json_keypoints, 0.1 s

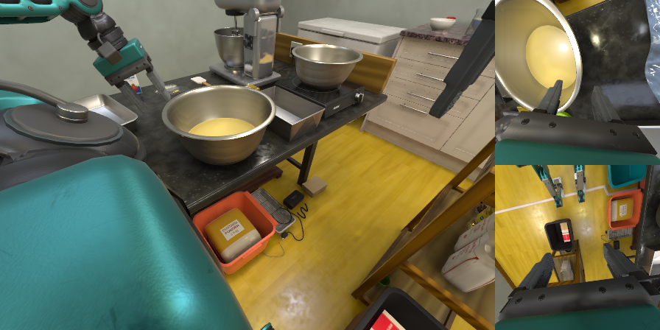R 344 40 335, 0 0 -100, 0 100 0, 94. L 205 583 192, 32 -12 -94, -87 35 -34, 56. Camera 91 65 420, 45 58 -68, 79 -62 0
{"right": {"points": [344.5, 39.6, 455.2, 344.4, -17.3, 335.1, 344.4, 96.7, 335.2]}, "left": {"points": [166.5, 598.3, 304.4, 171.5, 596.9, 178.7, 237.7, 570.1, 204.6]}}

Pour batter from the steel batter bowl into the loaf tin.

{"left": {"points": [171.0, 597.4, 293.5, 175.9, 596.1, 167.7, 242.1, 569.1, 193.5]}}
